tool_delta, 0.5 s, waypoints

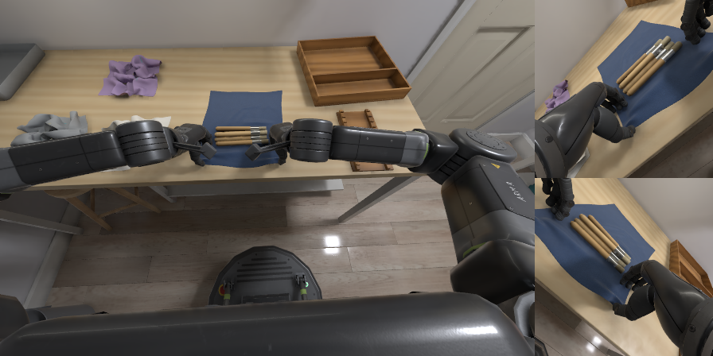R 36 459 308, -1 100 3, -26 -3 97, 40, tips 15 19 125, 21 74 125, 3 75 126, -13 75 122, -28 77 109. L -178 459 304, 1 100 3, -15 3 -99, 41, tips 15 -18 125, 21 -74 125, 4 -75 125, -13 -75 122, -27 -77 109. Base. Head -3 54. Camera 475, 1 90 44, 100 -1 0

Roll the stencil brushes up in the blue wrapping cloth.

R500503500500500500477t500513500i500487500m500486500r500486500l500486500 L499497502500500500478t500487500i500511500m500513500r500513500l500513500 B500500500
